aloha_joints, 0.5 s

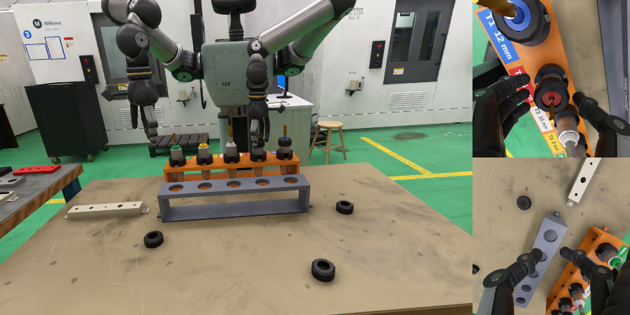R joints 131 28 -134 86 -70 37 -69, 597 -258 268, 0 1 -100, -87 -49 -1, 23, tips 0 -21 145, 23 103 129, 0 20 147, -23 103 129. L joints 123 18 -115 128 -59 16 -4, 382 54 169, 0 -1 -100, 93 -36 0, 60, tips 0 39 145, 23 -37 146, 0 -38 147, -23 -37 146. Torso joints 675. Base. Camera 1265 -28 450, -93 0 -36, 2 100 -5
[2.151, 0.313, -2.015, 2.230, -1.035, 0.286, -0.073, 0.47, 0.000, 0.039, 0.145, 0.023, -0.037, 0.146, 0.000, -0.038, 0.147, -0.023, -0.037, 0.146, 2.283, 0.496, -2.339, 1.500, -1.226, 0.638, -1.210, 0.18, 0.000, -0.021, 0.145, 0.023, 0.103, 0.129, 0.000, 0.020, 0.147, -0.023, 0.103, 0.129, 0.675, 0.000, 0.000, 0.000]

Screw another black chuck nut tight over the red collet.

[2.082, 0.335, -1.943, 2.223, -1.124, 0.267, 1.074, 0.47, 0.000, 0.039, 0.145, 0.023, -0.037, 0.146, 0.000, -0.038, 0.147, -0.023, -0.037, 0.146, 2.282, 0.497, -2.339, 1.501, -1.225, 0.637, -1.209, 0.18, 0.000, -0.022, 0.145, 0.023, 0.102, 0.129, 0.000, 0.020, 0.147, -0.023, 0.103, 0.129, 0.676, 0.000, 0.000, 0.000]
